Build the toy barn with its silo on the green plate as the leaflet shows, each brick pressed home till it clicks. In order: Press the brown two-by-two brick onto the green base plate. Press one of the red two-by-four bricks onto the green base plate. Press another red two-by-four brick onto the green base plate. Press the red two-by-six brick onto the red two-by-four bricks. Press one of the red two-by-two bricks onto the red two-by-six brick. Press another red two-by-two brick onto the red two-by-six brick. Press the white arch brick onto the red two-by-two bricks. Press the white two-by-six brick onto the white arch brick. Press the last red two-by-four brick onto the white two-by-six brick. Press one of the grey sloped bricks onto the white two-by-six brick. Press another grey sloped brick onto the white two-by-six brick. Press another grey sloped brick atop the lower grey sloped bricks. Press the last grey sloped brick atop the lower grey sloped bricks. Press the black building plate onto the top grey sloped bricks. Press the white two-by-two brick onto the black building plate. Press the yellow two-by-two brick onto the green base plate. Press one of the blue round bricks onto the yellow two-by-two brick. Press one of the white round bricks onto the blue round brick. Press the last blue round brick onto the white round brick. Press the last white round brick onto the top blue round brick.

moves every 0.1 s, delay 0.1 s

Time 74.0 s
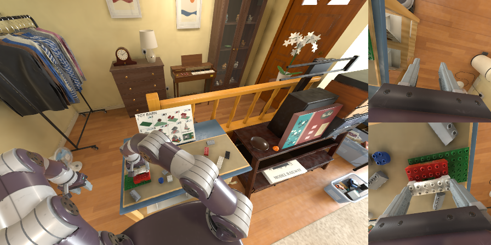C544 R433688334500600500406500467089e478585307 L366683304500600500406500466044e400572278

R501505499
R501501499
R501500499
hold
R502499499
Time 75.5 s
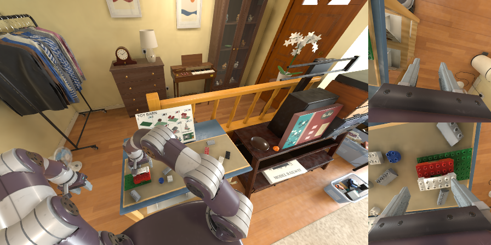C544 R444681334500600499407500463094e486575306 L366683304500600500406500466044e401571278

R565502510500491500500
R567504510500490499500
R567505509500489499500
R566505509500488499500
R566505509501488499500
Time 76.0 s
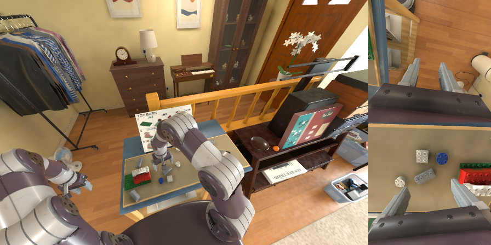C544 R473682339499600499414499448094e499567310 L366683304500600500406500466044e401571278

R567505509501487499500
R567505509500487499500
R566504510500487498500
R566504510501487498500
R567505509501487499500
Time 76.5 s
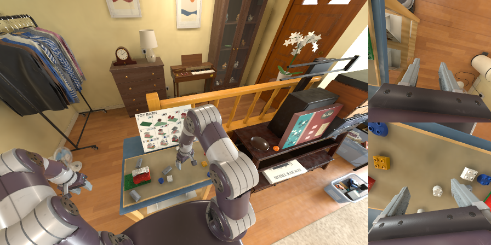C544 R510685346499600500430499428094e521564318 L366683304500600500406500466044e400571277

R567505509501488499500
R567505510501488498500
R567504510500489498500
R566504509500490498500
R566506509500490499500
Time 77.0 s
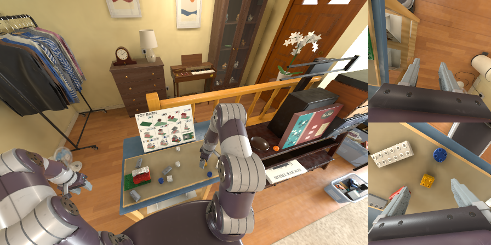C544 R543688351499600499447499415094e542566323 L366683304500600500406500466044e400571277

R562507509501492499500
R550511506501494498500
R534513504
R518510502
R507503501500500499500
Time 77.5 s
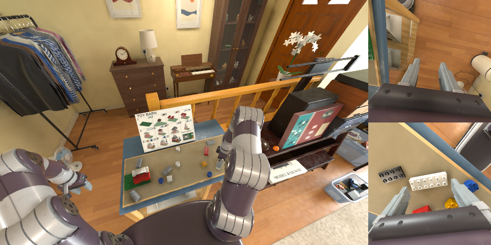C544 R564693355499600500454500411094e555571326 L366683304500600500406500466044e400571277

hold
hold
hold
hold
R499500499
hold
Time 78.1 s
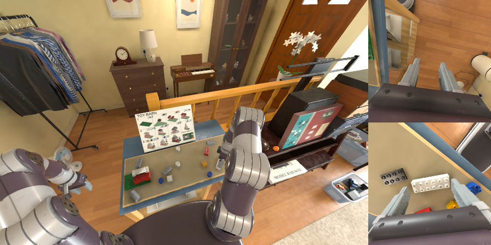C544 R564693355500600500454500411094e556572326 L366683304500600500406500466044e400571277

hold
hold
R498505499500499500500
R496510500
R497511500
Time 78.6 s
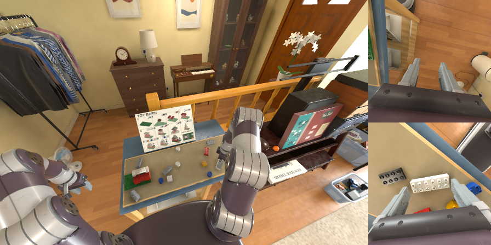C544 R563696355500600500455500411094e556574327 L366683304500600500406500466044e400571278

R499508500
R501505499
R501502499
hold
R500500499
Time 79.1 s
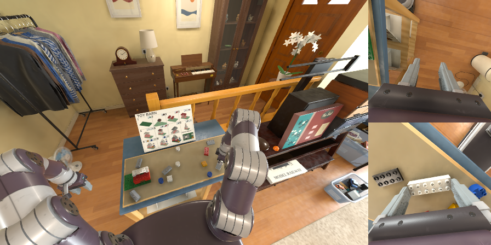C544 R563698355500600500455500411094e556576329 L366683304500600500406500466044e400571277

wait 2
R500499499500500500460
R500499499500500500460
R500499499500500500460
R501499499500500500490
R501499499500500500490
R500499499500500500490
R499498499
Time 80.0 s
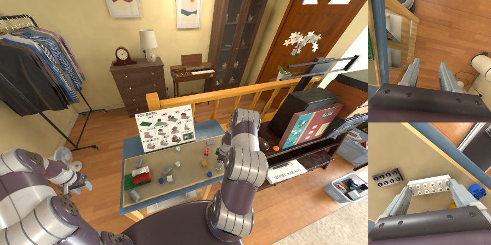C544 R563698355500600500455500411088e556576329 L366683304500600500406500466044e400571277

R493489498
R484479496501502500500
R465476491500505500500
R449479488500507501500
R439483486500508501500
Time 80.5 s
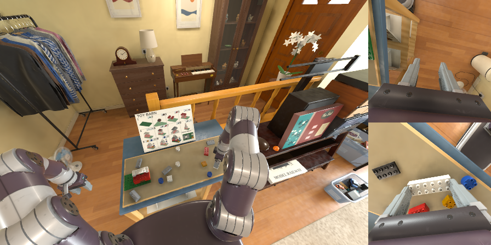C544 R553691353501600500451501413088e546568324 L366683304500600500406500466044e400571277

R437486485500510502500
R437487485499511502500
R437487485499512502500
R437487486499512502500
R436487485500512502500
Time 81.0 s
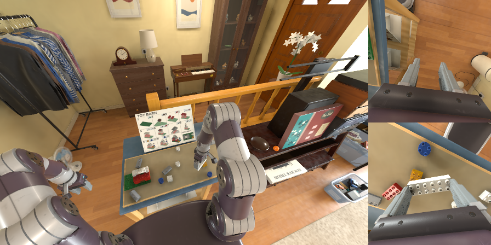C544 R521683345501600501435501424088e526561316 L366683304500600500406500466044e400571277

R437487485500512502500
R437486485499513502500
R436487485499513502500
R436489485499513502500
R437492485499513502500
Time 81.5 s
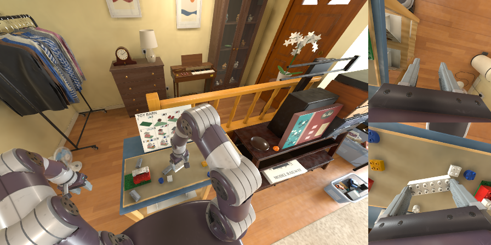C544 R492678338501600501421501439088e512559309 L366683304500600500406500466044e401571278

R437494485499512502500
R436496486499511501500
R436498486500511501500
R436500485500510502500
R439502485500509502500
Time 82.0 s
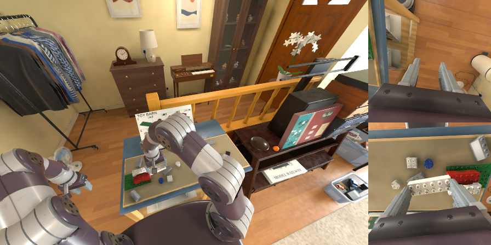C544 R456675330502600500409502459088e492566302 L366683304500600500406500466044e401571278

R448507488500507502500
R461512491500504502500
R479511495
R493507498
R500503499
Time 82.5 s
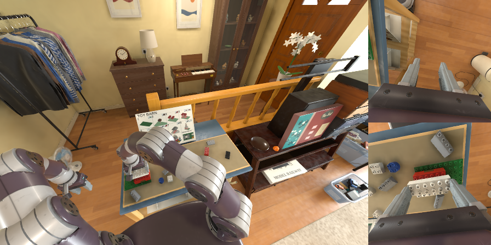C544 R436680325500600500406500466088e482575300 L366683304500600500406500466044e401571278

hold
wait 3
R501499500
hold
hold
hold
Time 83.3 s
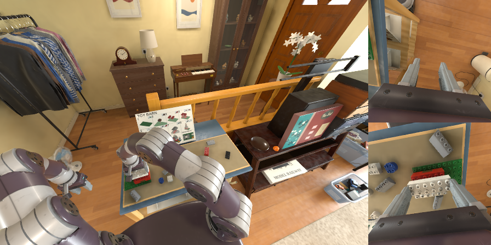C544 R436680325500600500406500466088e482575301 L366683304500600500406500466044e401571278

hold
hold
R502499499
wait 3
R503501499500501500500
R504504499
R504508499
R502510499
R501510500
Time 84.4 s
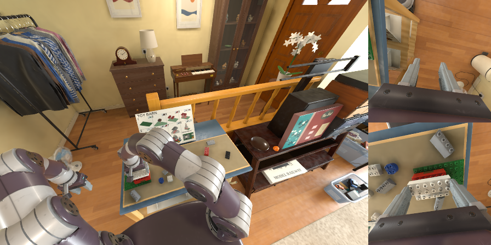C544 R437683325500600500406500467088e481577301 L366683304500600500406500466044e401571278

R500508501
R501507500
R501506500
R501508499500500500500
R501512499
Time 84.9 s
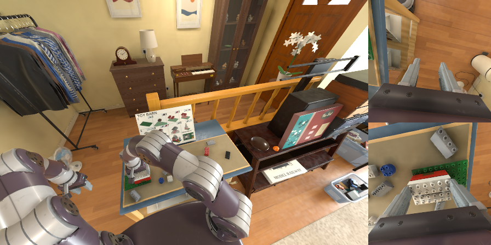C544 R437687325500600500406500467088e480579302 L366683304500600500406500466044e401571278

R501516500499500500500
R501520500499500499500
hold
R501516499500500500500
R501509499
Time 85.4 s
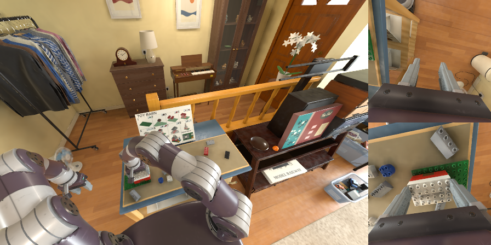C544 R435688326501600500406501467088e478581304 L365683304500600500406500466044e399572279

R501501499
R501499499
hold
hold
hold
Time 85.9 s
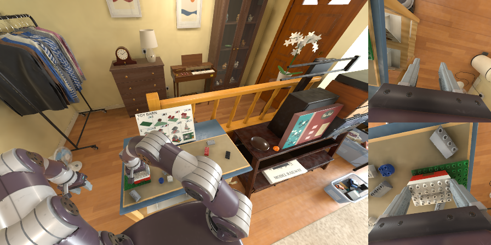C544 R437688325501600500406501467088e480580302 L366683304500600500406500466044e401571278

hold
hold
R502498500500500500510
R502497500
R501495499
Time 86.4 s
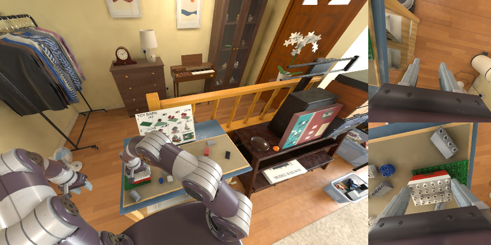C544 R437687325501600500406501467094e480580302 L366683304500600500406500466044e401571278

R502491500
R512485504500501500500
R524480510500502500500
R540486518500504500500
R552496524500506500500
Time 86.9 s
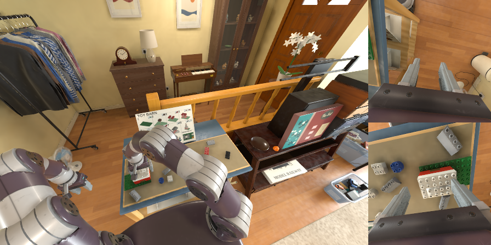C544 R446681330500600500405500470094e487572304 L366683304500600500406500466044e401571278

R559503527500507499500
R560504528500508499500
R560505528500509499500
R560505527500509499500
R560505528501509499500
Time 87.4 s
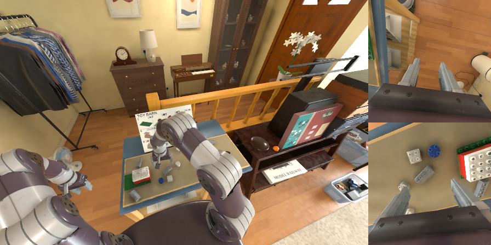C544 R472683343500600499402500482094e499569312 L366683304500600500406500466044e401571278

R560505528501509499500
R560505528501510500500
R560505528501510500500
R561505528501510499500
R561505529501509499500
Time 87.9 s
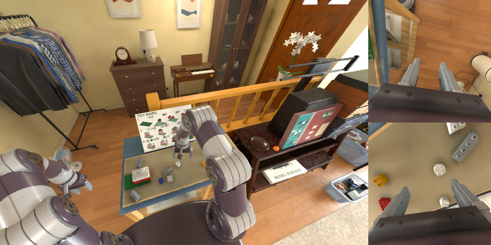C544 R502685358499600499400499499094e515569322 L366683304500600500406500466044e400571277

R560505529501509499500
R561506528500508499500
R560506528500508499500
R556507526501507499500
R544511520
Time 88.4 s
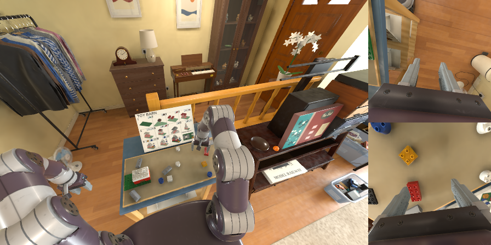C544 R532689373499600499401499514094e534574331 L366683304500600500406500466044e400571277

R531513514501502499500
R516510507
hold
hold
hold
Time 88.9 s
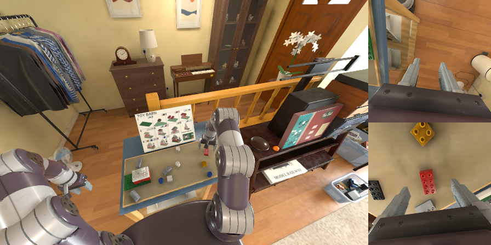C544 R542693378499600500401499517094e541580336 L366683303500600500406500466044e400571277

hold
hold
R500499500
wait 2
R500500499
hold
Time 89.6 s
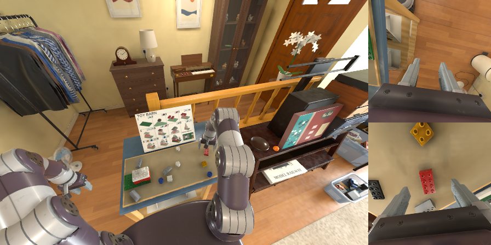C544 R542693379500600500401500517094e541580336 L366683304500600500406500466044e400571277

R500500499500500500460
R502505499500501500460
R504512499500501500461
R504517499
R502517499
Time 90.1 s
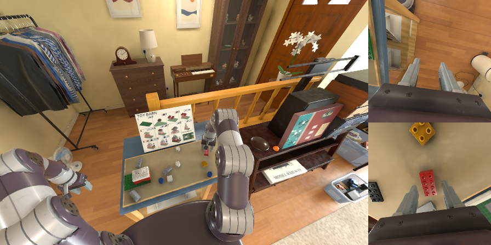C544 R543698378500600500402500518046e542583337 L366683304500600500406500466044e400571277

R501512499
R500507499
hold
hold
hold
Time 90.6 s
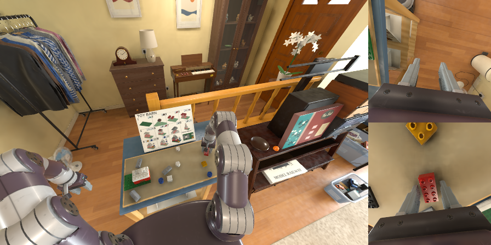C544 R543702378500600500402500518046e542586339 L366683303500600500406500466044e400571277

R501499499500500500460
R501499499500500500460
R501499499500500500460
R500499499500500500490
R500499499500500500490
R500499500500500500490
R497494498
R490484494501499500500
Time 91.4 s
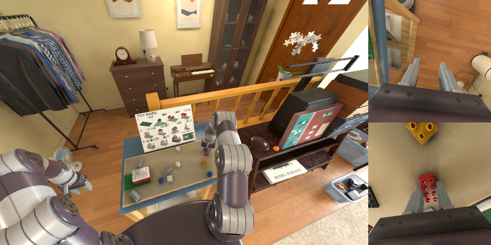C544 R543701378500600500402500518030e541586338 L366683304500600500406500466044e400571277

R475478488500497500500
R458478481500496500500
R446484475500494500500
R441487473499492501500
R440489473499491501500
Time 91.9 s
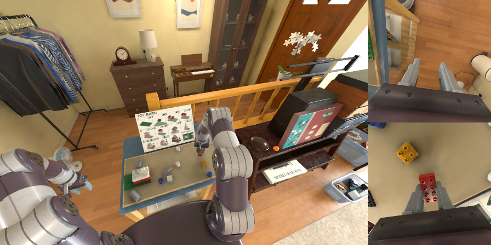C544 R524692370501600501401501511030e528575331 L366683304500600500406500466044e400571277

R440490473499491501500
R441491472499491501500
R440490472499491501500
R439490472499490501500
R440489473500490501500
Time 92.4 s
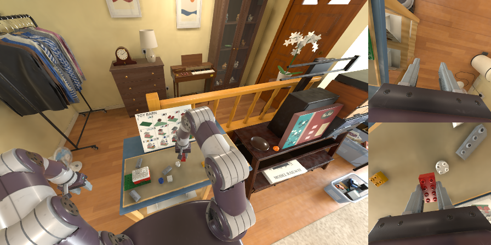C544 R497688357501600500400501496030e513571323 L366683304500600500406500466044e400571277

R440489473500490501500
R440489473499490502500
R440490472499490501500
R440490472499491501500
R440490473499492501500
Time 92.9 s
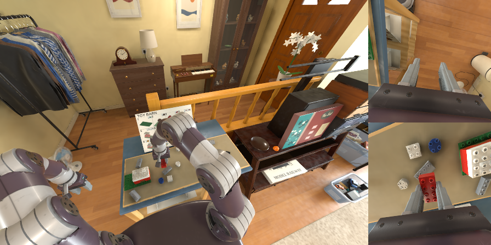C544 R463682342501600501403502477030e494571310 L366683304500600500406500466044e401571278

R440490473499492501500
R446494475500494501500
R457502480500496502500
R471507486
R487508494500499501500
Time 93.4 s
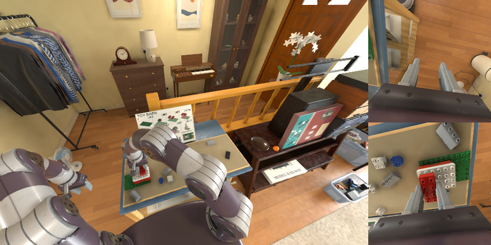C544 R437680330501600500406501467030e482577303 L366683304500600500406500466044e401571278

R498505498
hold
hold
hold
hold
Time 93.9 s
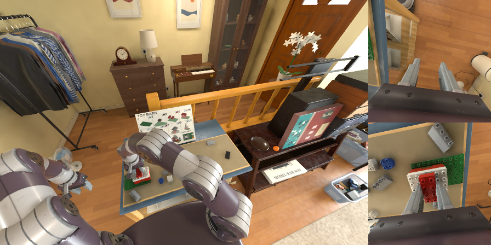C544 R435682328500600500406500467030e481579303 L366683304500600500406500466044e401571278

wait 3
R503502500
R503505501
R503506501
R502506500
R501507499
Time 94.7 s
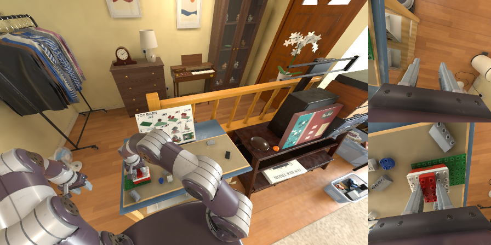C544 R435684329501600500406501467030e480580303 L366683304500600500406500466044e401571278

R501509499499500501500
R501513499
R501516499
R501514499
R501513499
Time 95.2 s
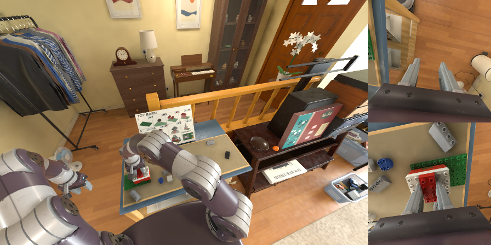C544 R434686330500600500406500467030e479582305 L365683304500600500406500466044e400572279

R501507499
R502501499
R502500499
hold
hold
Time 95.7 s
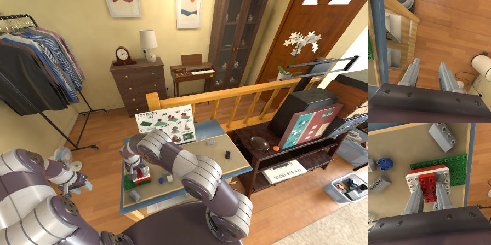C544 R435686329500600500406500467030e480580304 L366683304500600500406500466044e401571278

hold
R501499499499500500540
R501498499499500500540
R501494499500500500527
R502489500
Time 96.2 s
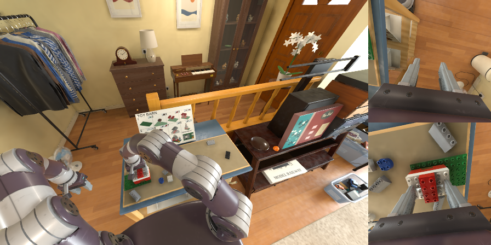C544 R435686329500600499406499467070e480581304 L366683304500600500406500466044e401571278

R507479502
R515471507
R530474516
R545483524
R555491529500501499500
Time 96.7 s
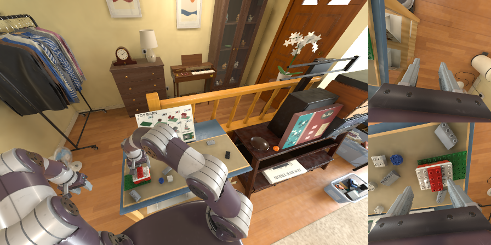C544 R441676333499600500406499467078e487572304 L366683304500600500406500466044e401571278

R557496531500502499500
R557500531
R557501530500501499500
R558502531501501499500
R558505531501502499500
